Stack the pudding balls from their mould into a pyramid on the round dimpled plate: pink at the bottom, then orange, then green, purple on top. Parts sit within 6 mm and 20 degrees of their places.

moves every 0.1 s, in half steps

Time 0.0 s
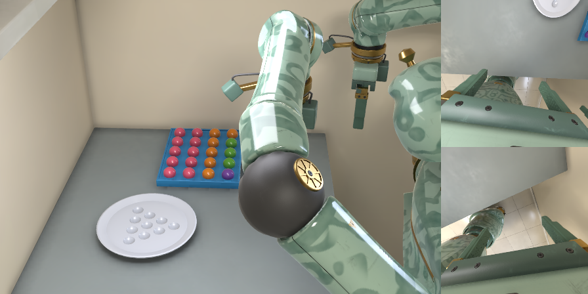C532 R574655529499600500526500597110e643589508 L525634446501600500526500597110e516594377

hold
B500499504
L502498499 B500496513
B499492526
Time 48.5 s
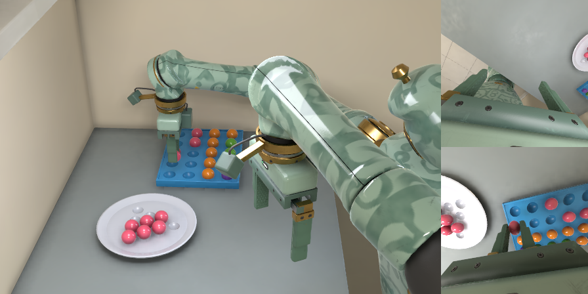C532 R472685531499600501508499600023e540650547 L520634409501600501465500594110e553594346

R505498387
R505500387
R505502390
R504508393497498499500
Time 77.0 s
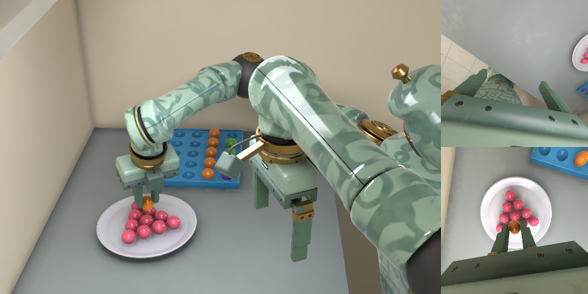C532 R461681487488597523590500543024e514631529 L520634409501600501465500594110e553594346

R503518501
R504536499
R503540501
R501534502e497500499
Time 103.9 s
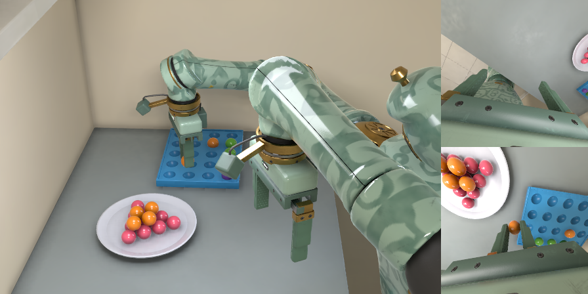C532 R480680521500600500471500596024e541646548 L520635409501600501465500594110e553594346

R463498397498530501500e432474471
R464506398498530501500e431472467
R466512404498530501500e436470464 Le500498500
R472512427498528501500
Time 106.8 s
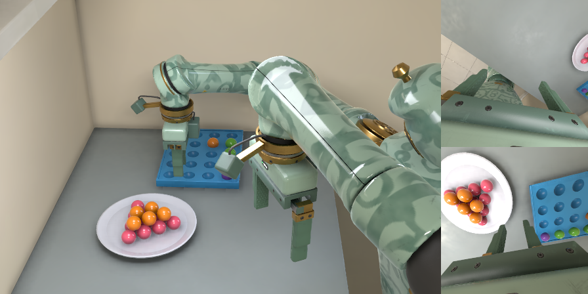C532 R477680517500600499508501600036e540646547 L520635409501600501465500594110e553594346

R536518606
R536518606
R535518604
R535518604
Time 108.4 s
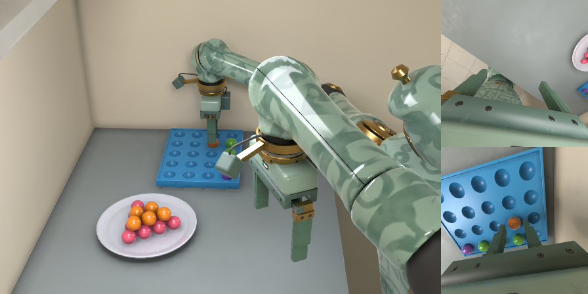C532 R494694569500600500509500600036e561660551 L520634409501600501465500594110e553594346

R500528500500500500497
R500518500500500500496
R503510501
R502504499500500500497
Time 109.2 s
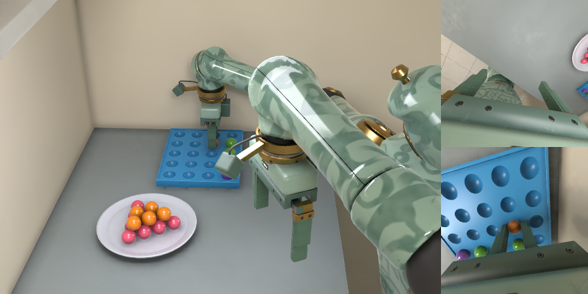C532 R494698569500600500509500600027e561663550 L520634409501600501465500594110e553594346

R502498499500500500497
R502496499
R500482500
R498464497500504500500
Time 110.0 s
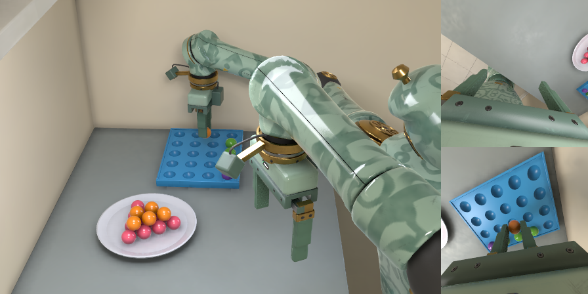C532 R490685560500600500526500596025e557653551 L520634409501600501465500594110e553594346

R447480408500536500500
R448484410500534500500
R448484407498534501500
R448484407498536501500e438484484
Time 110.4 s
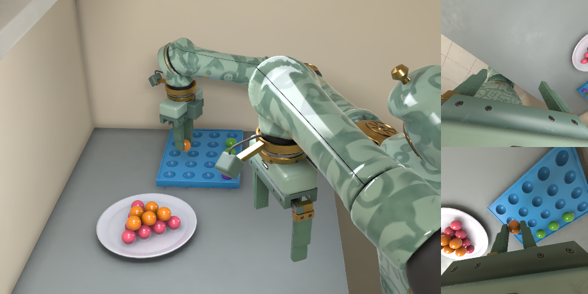C532 R476680538500600501554499584025e546647549 L520634409501600501465500594110e553594346

R447486408498536501500
R448490410498536501500
R449494409498536501500e435474472
R449500409501536502500e437466465 Le500498500
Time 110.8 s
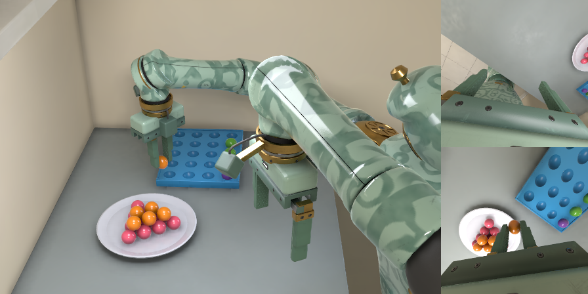C532 R465679517501600500575499567025e532643544 L520634409501600501465500594110e553594347

R449508411501534502500
R452510419499534503500
R463512436498532501500
R476508458498526501500
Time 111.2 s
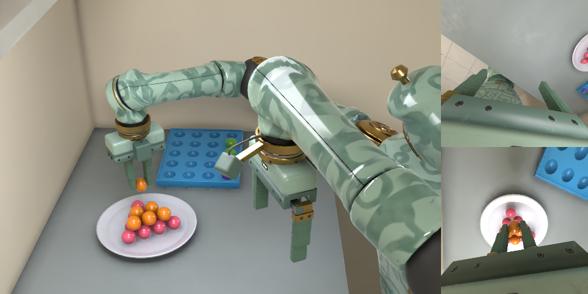C532 R456681501501600501589499547025e519636535 L520635409501600501465500594110e553594346

R489504481498514501500
hold
hold
hold
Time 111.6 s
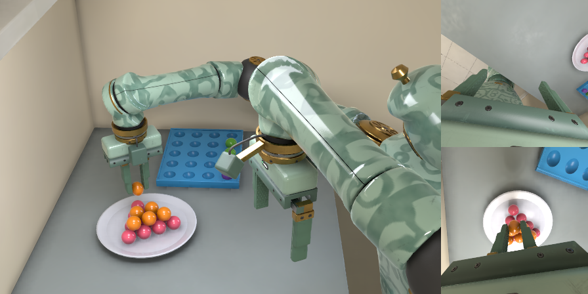C532 R455682500500600500590500543025e518636534 L520634409501600501465500594110e553594346

R503516501
R506534501
R506538501
R503532501
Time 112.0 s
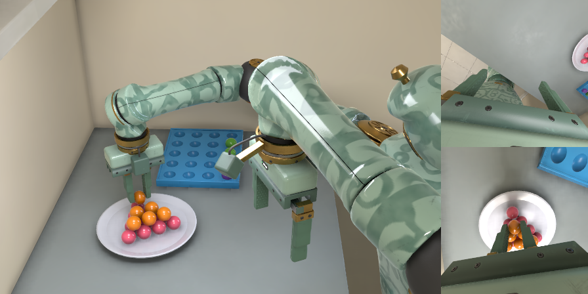C532 R455689500500600500590500543025e518637535 L520635409501600501465500594110e553594346

R502522499
R500512500501502502511
hold
hold
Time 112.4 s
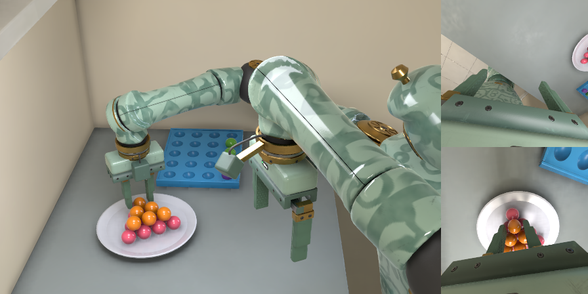C532 R455691500500600501591500542036e519638535 L520634409501600501465500594110e553594346

hold
hold
hold
R502486499
R504470502500498500500
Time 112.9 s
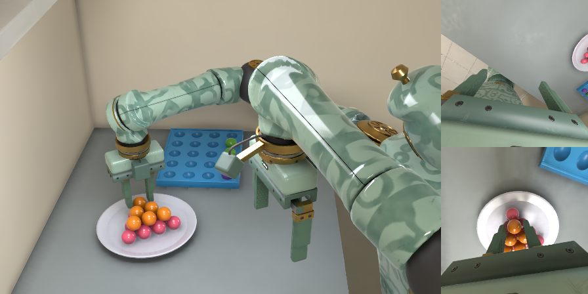C532 R455691500500600501591500542036e519638535 L520634409501600501465500594110e553594346

R511450509500486500500
R522440519500476500500
R542454537500468500500
R559478554500464500500
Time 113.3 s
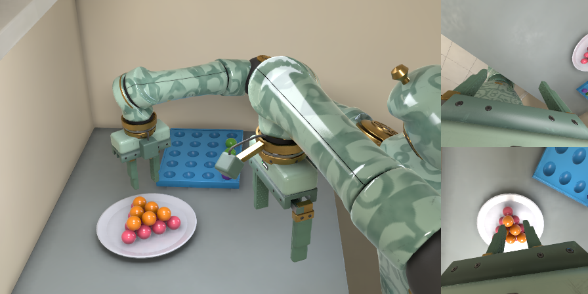C532 R460680504499600500583500556036e523637538 L520634409501600501465500594110e553594346

R567498563499462498500
R570510563501462497500
R570516563502464499500
R571518561502464499500
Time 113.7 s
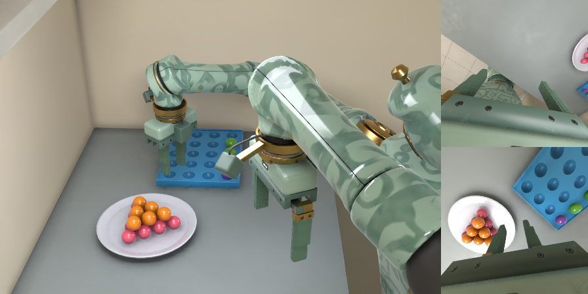C532 R475681518499600500564501577036e538647547 L520635409501600501465500594110e553594346

R569520562501462497500
R569524562501462497500e571544515
R569524562502462499500e580530513
R569522562502462499500e582522509
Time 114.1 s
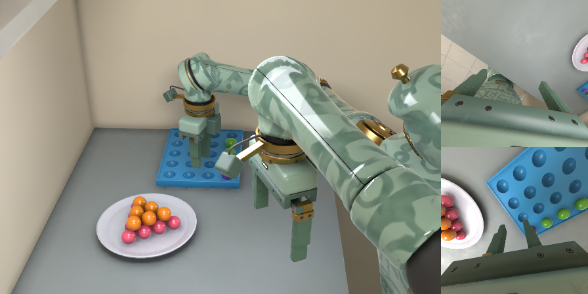C532 R489686531499600500539501592036e555656551 L520634409501600501465500594110e553594346

R567518558501464497500e577516506
R562516555501464497500e569512501
R545512542502470499500e550506499
R530506526502478499500
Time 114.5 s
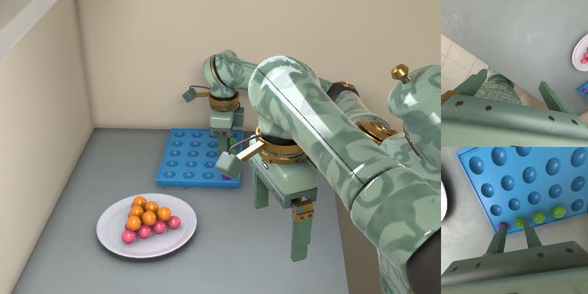C532 R502689543499600500514500599036e569660551 L520634409501600501465500594110e553594346

R513502513
hold
R503500501500500500500
hold
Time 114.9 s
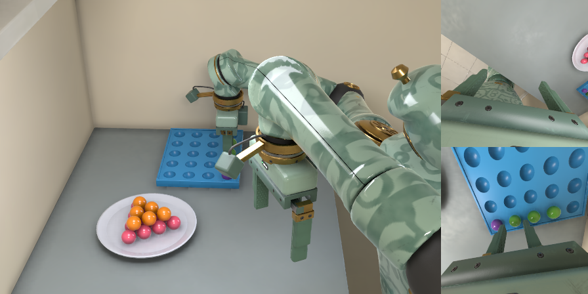C532 R504690544500600500509500600036e571660551 L520634409501600501465500594110e553594346

hold
R500514500
R498530501500498500500
R499532503
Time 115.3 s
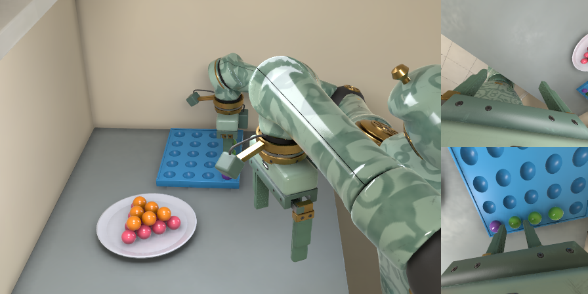C532 R504693545500600500508500600036e572662550 L520634409501600501465500594110e553594346

R501526502500500500497
R502518499500500500496
R502510499500500500500
R502504499500500500497
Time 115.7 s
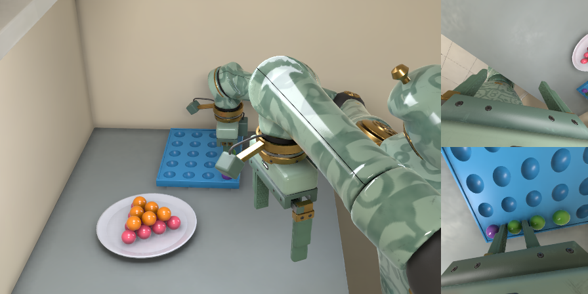C532 R504698545500600500508500600032e572665550 L520634409501600501465500594110e553594346

R500500500
R500500500500500500497
hold
hold
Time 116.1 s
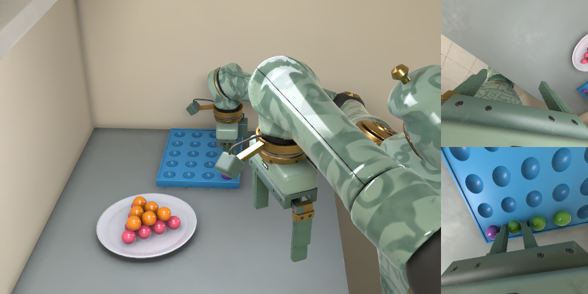C532 R504698545500600500508500600027e572665550 L520634409501600501465500594110e553594346

hold
R502482499500500500497
R499462498500500500496
R490442485
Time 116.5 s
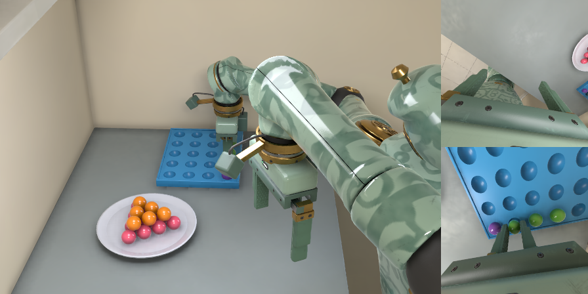C532 R503692544500600500508500600024e572662550 L520634409501600501465500594110e553594346

R477432470
R461440449
R446454435
R437464426
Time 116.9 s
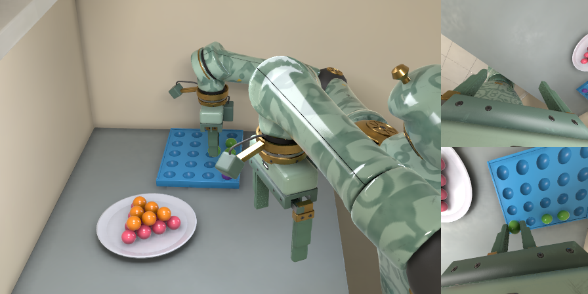C532 R493680532500600500508500600024e561651552 L520634409501600501465500594110e553594346

R437470422
R437472422e414480484
R438472424e414482477
R437476422
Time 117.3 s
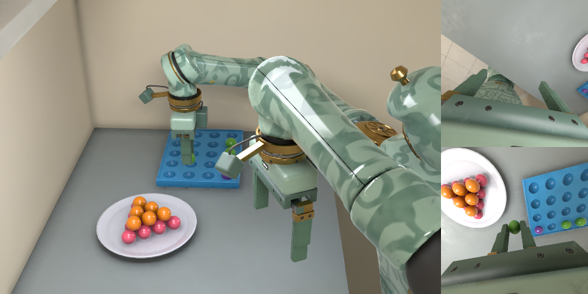C532 R479675515501600500508500600024e541645548 L520635409501600501465500594110e553594347

R436482420
R436490420e427462460 Le498500501
R435498423
R436504425
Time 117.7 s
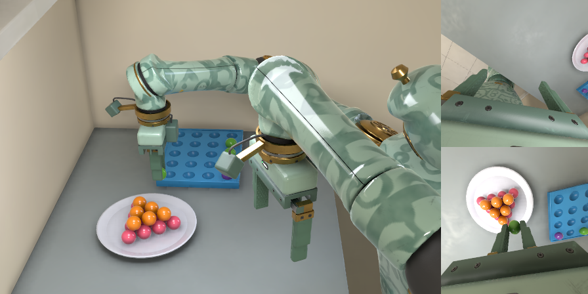C532 R465673498501600500508500600024e524637539 L520634409501600501465500594110e553594346

R443514430
R455514448
R472508466
R487504485
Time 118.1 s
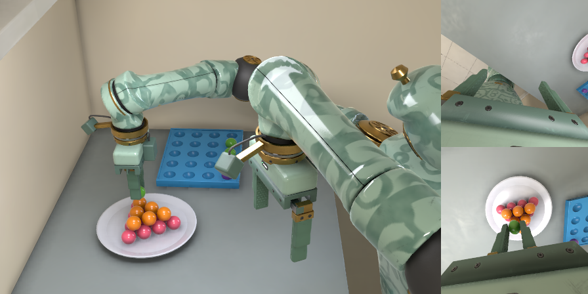C532 R457676487501600500508500600024e514633530 L520634409501600501465500594110e553594346

R497500495
hold
hold
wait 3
R502498503
